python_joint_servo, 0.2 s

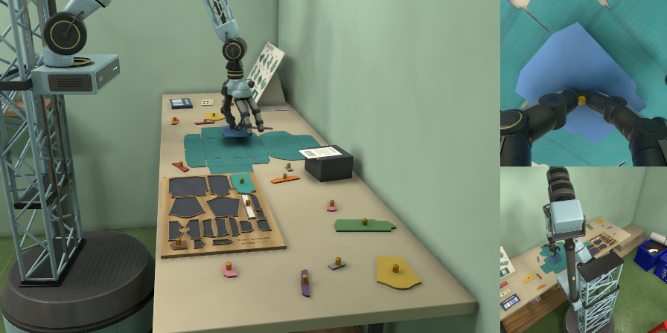R joints -15 42 -10 117 18 22 35, 628 68 60, 0 0 -100, 73 -69 1, 7, tips 0 -18 175, 30 95 176, 0 12 178, -30 94 177. Torso joints 551. Base. Camera 649 -1738 582, 2 93 -36, 100 -2 0
arm.servo_j([-0.270, 0.728, -0.180, 2.047, 0.310, 0.388, 0.604])
arm.gripper.move(0.007)
arm.move_thumb(0.000, -0.018, 0.175)
arm.move_index(0.030, 0.095, 0.176)
arm.move_middle(0.000, 0.012, 0.178)
arm.move_ring(-0.030, 0.094, 0.177)
torso.move(0.551)
base.move(0.000, 0.000, 0.000)

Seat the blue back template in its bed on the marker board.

arm.servo_j([-0.136, 0.705, -0.158, 2.104, 0.288, 0.355, 0.492])
arm.gripper.move(0.000)
arm.move_thumb(0.000, -0.010, 0.172)
arm.move_middle(0.000, -0.002, 0.172)
arm.move_ring(-0.030, 0.094, 0.176)
